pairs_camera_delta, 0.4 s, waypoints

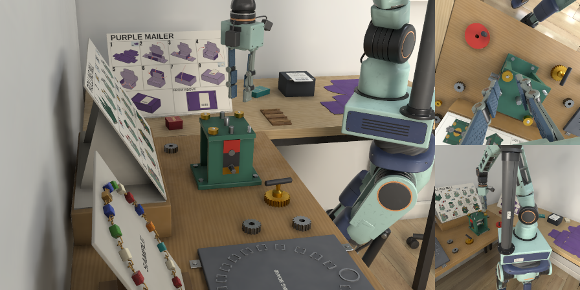R 59 -141 1335, -2 91 41, 79 26 -55, 34. Base. Camera 633, 3 -91 -41

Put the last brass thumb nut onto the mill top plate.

position x=+0 y=+0 z=+0 | base forward=+20 left=+14 turn_left=+4.2
